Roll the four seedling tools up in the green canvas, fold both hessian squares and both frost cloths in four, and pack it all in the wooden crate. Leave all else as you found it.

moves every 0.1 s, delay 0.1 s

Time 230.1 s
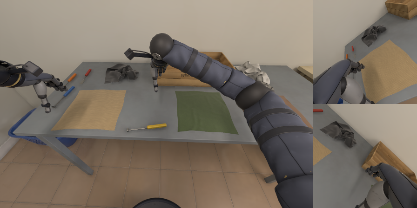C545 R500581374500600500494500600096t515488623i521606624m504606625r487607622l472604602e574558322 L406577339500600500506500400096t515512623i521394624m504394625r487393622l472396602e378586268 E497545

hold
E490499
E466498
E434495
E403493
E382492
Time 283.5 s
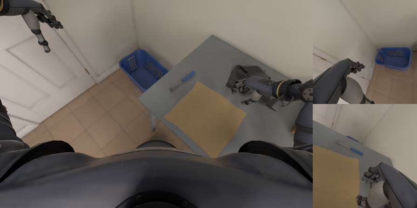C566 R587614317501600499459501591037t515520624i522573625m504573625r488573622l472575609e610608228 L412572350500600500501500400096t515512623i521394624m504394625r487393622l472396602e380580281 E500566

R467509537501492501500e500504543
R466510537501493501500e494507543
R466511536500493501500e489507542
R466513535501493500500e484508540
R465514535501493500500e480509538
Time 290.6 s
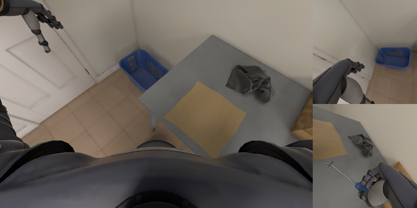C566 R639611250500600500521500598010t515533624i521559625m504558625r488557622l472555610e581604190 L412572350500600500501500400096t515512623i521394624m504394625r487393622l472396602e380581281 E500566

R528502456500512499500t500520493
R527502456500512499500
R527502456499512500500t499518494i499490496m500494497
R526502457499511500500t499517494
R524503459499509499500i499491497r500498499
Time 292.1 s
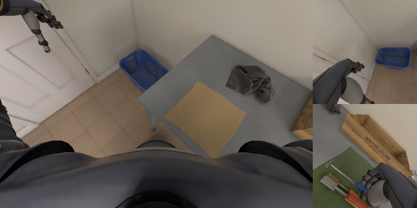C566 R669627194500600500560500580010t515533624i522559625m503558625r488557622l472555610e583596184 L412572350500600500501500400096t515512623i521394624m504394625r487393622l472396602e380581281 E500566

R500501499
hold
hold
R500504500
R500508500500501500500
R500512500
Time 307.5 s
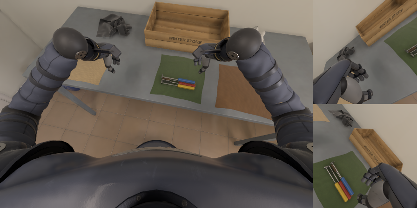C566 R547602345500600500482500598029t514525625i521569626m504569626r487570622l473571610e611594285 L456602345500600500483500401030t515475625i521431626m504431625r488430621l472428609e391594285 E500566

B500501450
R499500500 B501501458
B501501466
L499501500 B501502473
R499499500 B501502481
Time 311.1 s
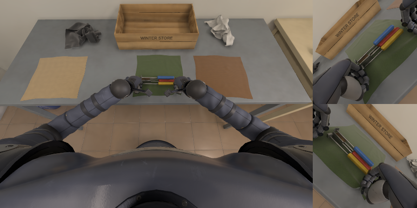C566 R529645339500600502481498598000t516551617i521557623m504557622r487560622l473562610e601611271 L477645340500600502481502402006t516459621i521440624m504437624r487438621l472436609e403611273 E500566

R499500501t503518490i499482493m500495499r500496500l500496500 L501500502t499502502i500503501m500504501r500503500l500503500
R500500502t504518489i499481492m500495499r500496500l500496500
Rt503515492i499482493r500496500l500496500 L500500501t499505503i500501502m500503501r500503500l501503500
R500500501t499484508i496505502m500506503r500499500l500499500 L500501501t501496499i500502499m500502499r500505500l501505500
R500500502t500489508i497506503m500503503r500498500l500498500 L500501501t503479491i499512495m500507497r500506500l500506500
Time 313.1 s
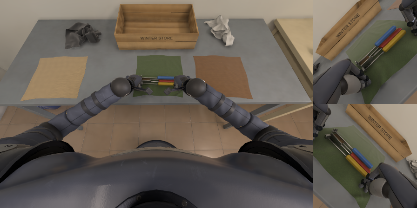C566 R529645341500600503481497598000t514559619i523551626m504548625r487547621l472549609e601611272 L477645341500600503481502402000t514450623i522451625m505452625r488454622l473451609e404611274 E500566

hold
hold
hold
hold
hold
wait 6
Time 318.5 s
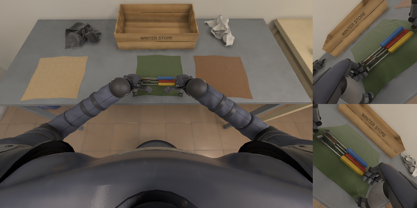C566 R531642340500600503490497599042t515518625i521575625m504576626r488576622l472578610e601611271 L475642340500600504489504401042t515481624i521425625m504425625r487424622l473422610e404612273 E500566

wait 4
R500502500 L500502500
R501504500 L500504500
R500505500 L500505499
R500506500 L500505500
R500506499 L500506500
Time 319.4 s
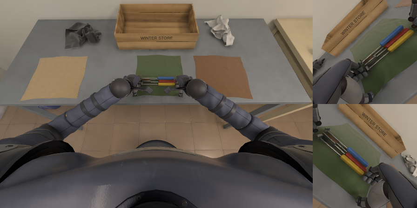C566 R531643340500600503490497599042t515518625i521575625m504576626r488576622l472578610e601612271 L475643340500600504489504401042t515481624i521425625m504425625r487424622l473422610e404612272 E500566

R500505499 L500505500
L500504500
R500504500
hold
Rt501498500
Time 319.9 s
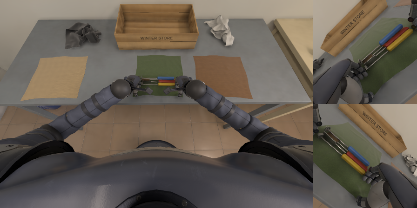C566 R531644340500600503490497599041t515519624i521575625m504576626r488576622l472578610e601612271 L475645341500600504489504401042t514481624i521425625m504425625r487424622l473422610e404612272 E500566

Rt501500500m500499500r500496500l500498499 Lt501500500r500503500l500502499
Rt501506499i500497500m500497499r500494500l500493499 Lt501494500i500503500m500501500r500506500l500506499
Rt501514498i500493499m500495499l500494500 Lt502485498i500507499m500504499
R500504501t503527493i500487497m501493498r500497500 L499503501500499500500t503472493i499513497m500507498
Rt504534488i500482495m501490497r500497500l500497500 Lt505462485i499519494m500511497r500503500l500503500
Rt499487503i500505501m500502501r500502500l500503500 Lt499512502i500495501m500499501r500498500l500498500
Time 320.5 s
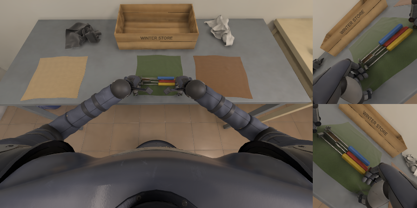C566 R531645340500600503490497599020t516533622i521567624m504570624r488570622l472572609e601612271 L475645341500600503489503401021t516467622i521433624m504429624r487430622l473428609e404612272 E500566

Rt498476507i500511503 Lt498525507
Rt498475506i500512503m499508503 L500500499t498528507i501488503
R501502500t499485502m500503501
Rt499488501i500501500 Lt499509502i500499501
Ri500499500m500499500 Lt499507501i500501500
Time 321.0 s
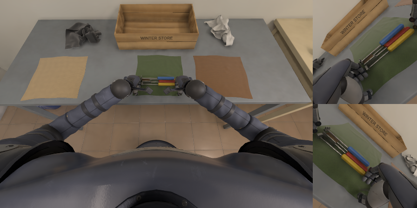C566 R531645341500600504490496599033t515524624i521573626m504573626r488572622l472575609e601612271 L475645341500600504489504401034t515476623i521427625m504428625r487428622l473426609e404612272 E500566

Rt499491502 Lt499507501
hold
Rt500501500i500498499m500498499r500494500l500494500 Lt500498500i500502500r500506500l500505500
Rt501513498i500492499m500495499r500493500l500493500 Lt501486498i500507499m500503500
Rt502522494i500488497m500493498 Lt502474493i499513497m500507498
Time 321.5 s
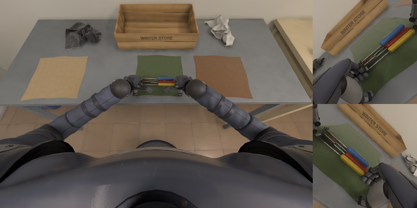C566 R531644341500600503490497599034t515522624i521571625m504571625r488569622l472571609e601612271 L475644341500600504489504401034t515478624i521430625m504428625r487431622l473429609e405612272 E500566

Rt502523493i500489497m500493498l501497500 L500503501t503469489i499516495m500509497r500502500l500503500
Rt499490502i500506501m500503501r500505500l500505500 Lt499512503i500494502m500498501r500496500l500497500
Rm500506502l500505500 Li501488503
Rt499486504i500507502m500505502r500503500l500502500 Li501488503m500496502r500498500l500498500
Rt500491502i500501501 Li501496501
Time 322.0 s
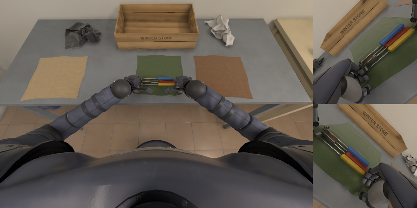C566 R531645341500600504490496599024t515530623i521569625m504570625r487570622l472572609e601612271 L475645341500600504489504401023t515469623i521432625m504430625r487430622l473428609e405612272 E500566

R500503501t500496501i500498500m500497500r500497500l500498500 Lt500504501i500500501m500503500r500503500l500502500
Rt501508499i500496499m500497499r500495500l500496500 Lt501496500i500501500m500501500r500505500l500505500
Rt502520494i500490497m500494498l500496500 L499503500t501490498i500504499m500502499
Rt503527490i500488496m500494497r500497500 Lt501487497i500506498m500503499r500504500l500504500
Rt499490503i500503502m500501501r500502500l500502500 L500503501t501493498i500503499m500502499
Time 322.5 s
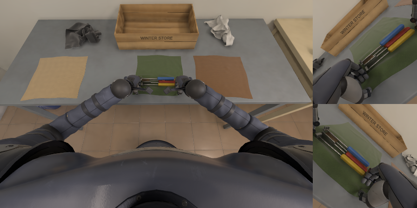C566 R531645341500600503490497599013t516537622i521564624m504566624r488565622l472568609e600612271 L475645341500600504489504401019t515468623i521434625m504432625r487435622l472433609e405612272 E500566

Rt498480506i500508503 Lt500500501l500502500
Rt498479506i500509503m500504503 Lt500504502i500498501m500499501r500501500
Ri500506501 Lt499505502r500501500
Rt500489502i500501500m501500500 Lm500500501r500502500l500502500
Rt500490501m500499499 Lt499505501
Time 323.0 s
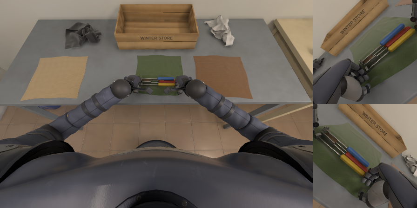C566 R531644341500600504490496599022t515530624i521569626m504568626r487567622l472569609e601612271 L475645341500600504489504401011t516461622i521436625m504434625r487438622l472436609e405612272 E500566

R500500500500500500500t500490501 L500500500
Rt500491501i500499500
Rt500494501 Lt500503501
R500501500t500497501
Rt500498501
Rt500499500
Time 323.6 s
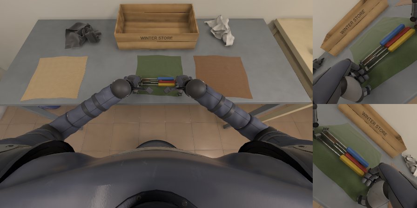C566 R531644341500600504490496599029t515523625i521567626m504566625r487567622l472569609e600612271 L475645341500600504489504401015t515465623i521436625m504434625r487439622l472437609e405612272 E500566

Rt501500500 Lt500502501
Rt500501500 Li500499500
Rt500502500 Lt500503501
Rt500503500 Lr500501500
hold
Rt501503499i500499500r500498500l500498500
R500502501t501503499r500499500l500499500 L500502500r500499500l500499500
R500503501r500497500l500497500 Lt500504501i500502501m500503500r500497500l500498500
R500503500t501510498i500495499m500498500r500495500l500495500 L500503500t500497500i500501500m500501500r500499500l500500501
Rt500502500i500498500r500499500l500499500 Lt501488496i500506498m500504499r500501500l500501500
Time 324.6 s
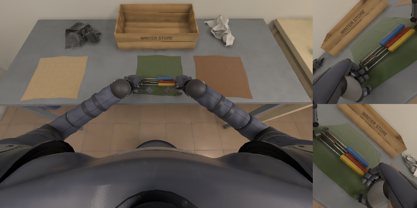C566 R531644341500600504490496599024t515527624i521566626m504566625r488565622l472567609e600612271 L475645341500600504489504401014t515465624i521436625m504436625r487438622l472436609e405612272 E500566

Rt501509498i500494498m500497499r500496500l501496500 Lt502480493i499509497m500505498r500503500l500503500
Rt502521493i499488496m500494498r500496500l501496500 Lt501488496i499505499m500504499
Rt503526490i499485495m500492498l500496500 Lt500500501i500500501m500501500
Rt499490503i500506502m500502501r500504499l500504500 Lt500505502i500499501m500499501r500501500l500501500
Rt499483505i501509503m500505502 Lt500505502i500498501r500502500l500502500
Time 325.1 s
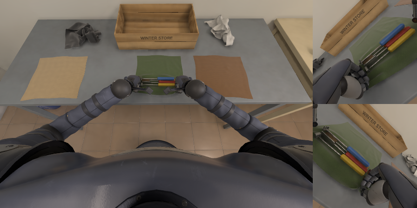C566 R531645341500600504490496599000t516543620i520557623m504559624r487560622l472563610e600612271 L475645341500600504489504401000t516454621i521442624m504440624r487441622l472439609e405612272 E500566

Rt499491503i501504501m500502501r500497500l500497500 Lt500504502r500501500l500501500
Rt500505499i500497499m500497499 Lt500506502m500500501r500499500l500499500
Rt501513497i500491498m500495499 Lt500508502r500498500l500497500
Rt502515495i500492498m500495499 Lt499510502i501498501r500497500
Rt503523489i499487495m501493498r500499500l500499500 Lt500502501r500503500l501503500
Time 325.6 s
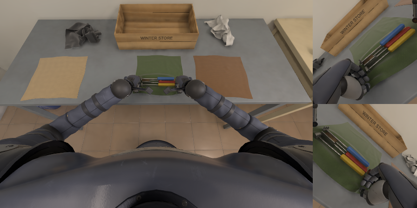C566 R531645341500600504490496599000t516543621i521557624m504559624r487558622l472560610e600612271 L475645341500600504489504401004t516459623i520441624m504440625r487440622l472438609e405612272 E500566

Rt504527485i499484493m501491497r500498500l500498500 Lt501492498i500504499m500502499
Rt503522489i499486495m500494498 Lt502482493i499509497m500504498
Rt503516492i499488496r500498500l500498500 Lt502480491i499511496m500506498l500501500
Rt501505498i499494498m500495498r500497500l500497500 Lt501488495i500506498m500503499l500501500
Rt502506498i499493497 Lt503482490i500512495m500505498r500501500
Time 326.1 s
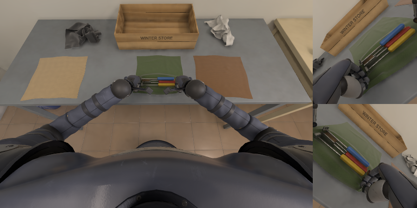C566 R531645341500600504490496599000t515551618i521555624m504557624r487555622l472557610e600612270 L475645341500600504489504401000t515450620i521444624m504444623r487444622l473442609e405612272 E500566

Rt502505498i499492497 Lt504480488i499514494m500505498l500501500
Rt503516492i499486494m501492497r500499500 Lt506475484i498518492m501507497r500501500l500501500
Rt505524485i499480491m501489495 Lt506475484
Rl500499500 Li501519491r500501500l500501500
Rt505524484i499479490m501488495r500499500 Lt507474483i503521491m500507497
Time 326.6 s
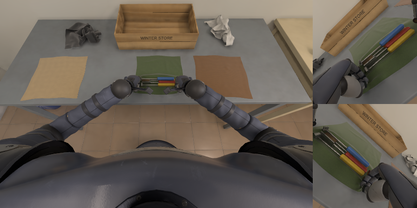C566 R531645341500600504490496599000t515552619i520556624m503557624r487553622l472555610e600612271 L475645341500600504489504401000t514448619i517442624m504445623r487445622l473443609e405612272 E500566

Rt505524484 Lr500501500l500501500
Lm501508497
Rt506525484r500499500l500499500 Lr500501500l500501500
Ri499479490
hold
Rm502487495
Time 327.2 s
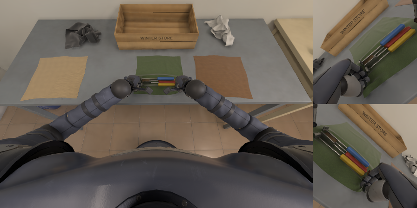C566 R531645341500600504490496599000t515552619i521555625m503557625r487551622l472553610e600612271 L475645341500600504490504401000t515445618i522443624m505447623r487447622l472445609e405612272 E500566

R500499501 L500500501
R500496503499500500500m501487494 L500496502499500500500
R500493504498500500500t505526483i499478489r500499500l501499500 L500493504499500500500i498521490
R500492503 L500491504498500500500t505476484
R500491503499500500500 L500491504t500512506i500501500m499499502r500504500l500503500
R500492503498500500500 L500491504499501500500t500510506i501504500m499500502r500505500l500505500
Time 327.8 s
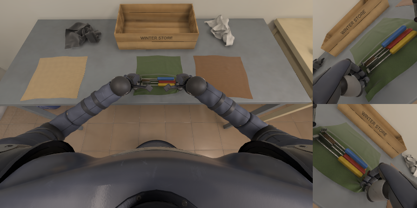C566 R531642342500600502490498600000t515552619i521556625m503557625r487551622l473553610e600611272 L475643342500600502490502401000t515446618i520442625m505447623r487447622l472445609e405612274 E500566

R500494503 L500493502499501500500t500510505m500501502r500502500l500503500
L500496501i500506500m500502501l501500500
Li500507499l500498500
Li500504499l500499500
Lt500502501i499505498m500501500
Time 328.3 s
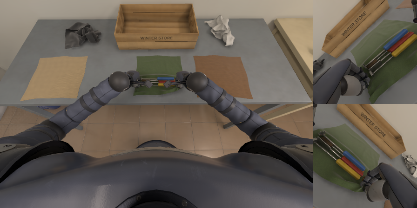C566 R531640343500600500490500600000t515552619i521556625m503557625r487550622l473552610e599611275 L475640343500600500489500401000t515451622i522443627m504449625r487450622l473448609e406611276 E500566

R500500500 Lt500503500i499504498m500500499r500499500l500499500
L500501498t500507501i500502499m500497500r500497500l500497500
L500501497501500500500t500513501i500498499m500492500r500492500l500494500
L499501496t500516503i500495500m500490501r500491500l500494500
L499501497501500500500m500492500r500493500l500493500
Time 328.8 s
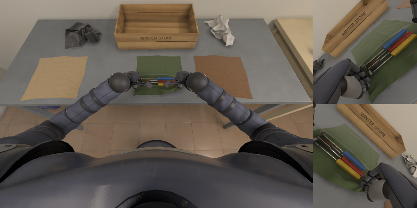C566 R531640343500600500490500600000t515552619i521556625m503557625r487550622l473552610e599611275 L475640342500600501489501401001t515460623i521443625m504445625r487444622l472443609e405611275 E500566

L499501497t500508501i500494500m500494500r500494500l500492500
L500501497501500500500t500507500i500494500m500494500r500494500l500492500
L500501497m500495500r500494500l500494500
L500502497501500500500t500505500i500496500m500495500r500495500l500495500
L499502497t500504500i500497499m500496500r500496500l500496500
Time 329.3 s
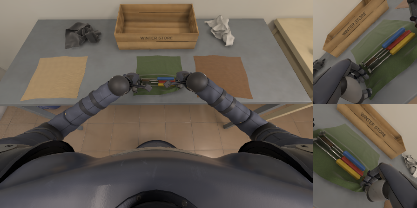C566 R531640343500600500490500600000t515552619i521556625m503557625r487550622l473552610e599611275 L475641341500600503489503401023t515472624i521434626m504434625r487434622l472432609e404611274 E500566

L499501497501500500500
hold
hold
hold
L500502500
L500505500
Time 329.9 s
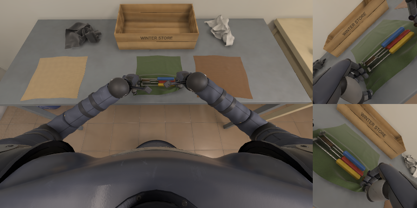C566 R531640343500600500490500600000t515552619i521556625m503557625r487550622l473552610e599611275 L474641340500600504489504401029t515475624i521431625m504431625r487431622l472429609e404612272 E500566

L500507500
L500506500
L500506500
L500505500
L500503500
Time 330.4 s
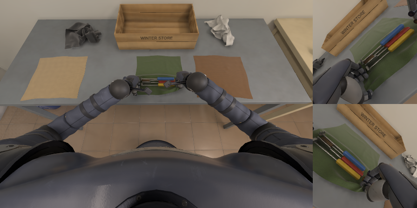C566 R531640343500600500490500600000t515552619i521556625m503557625r487550622l473552610e599611275 L474644340500600504489504401030t515476624i521431625m504431625r487431622l472429609e404612271 E500566

hold
hold
Lt501495500i500503500m500505500r500505500l500505500
hold
Li500503500m500505500r500505500l500505500
Lt500495500i500503501m500505500r500505500l500505500
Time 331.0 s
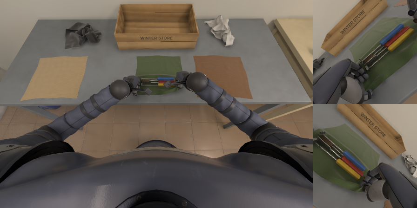C566 R531640343500600500490500600000t515552619i521556625m503557625r487550622l473552610e599611275 L474644340500600504489504401025t515474624i521433625m504435625r487434622l472432609e404612271 E500566

Lt500495500i500503500m500505500r500505500l500505500
Lt500495500i500505500m500505500r500505500l500505500
Lt500494500i500506500m500506500r500505500l500505500
Lt501493500m500506500r500505500l500505500
Lt501492500i500505500m500506500r500506500l501505500
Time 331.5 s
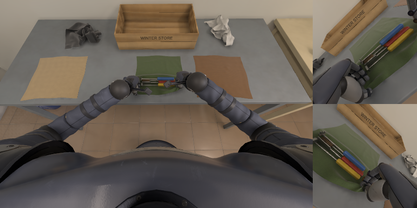C566 R531640343500600500490500600000t515552619i521556625m503557625r487550622l473552610e599611275 L474644340500600504489504401015t514471625i521439626m504442626r487442622l472440609e404612271 E500566

L500503501t501491499i500506500m500506500r500506500l501505500
Lt500491499i500506500m500506500r500506500l500505500
Lt500491499i500506500m500505500r500506500l500505500
Lt500493500i500506499l500505500
Lt500492499i499506498
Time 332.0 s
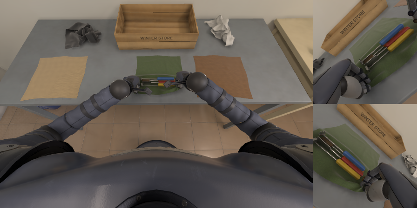C566 R531640343500600500490500600000t515552619i521556625m503557625r487550622l473552610e599611275 L475644340500600504489504401000t515462625i522448626m504452626r487452622l472449609e404612271 E500566

Lt500491499
Lt502479492i498510496m501506496
Lt505463482i498520491m502511494
Lt507451471i497527486m502514491
hold
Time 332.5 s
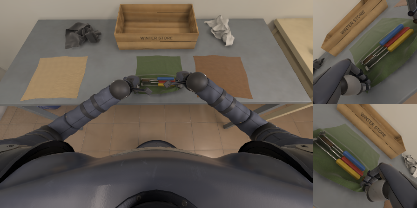C566 R531640343500600500490500600000t515552619i521556625m503557625r487550622l473552610e599611275 L475644340500600504489504401000t514455624i520450626m502453626r487453622l472451609e404612271 E500566

Lt508464477m502510494
Lm502510494
hold
hold
hold
Li496524487
